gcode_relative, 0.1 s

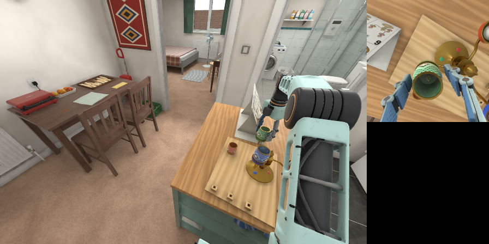R 655 -6 1009, -3 -3 -100, -77 -64 4, 73. Base. Camera -2 171 1509, 71 33 -63, 42 -91 0

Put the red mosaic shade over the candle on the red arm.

G91 G1 X0.0 Y1.1 Z15.0 A0.0 B0.0 C0.0 S69.8
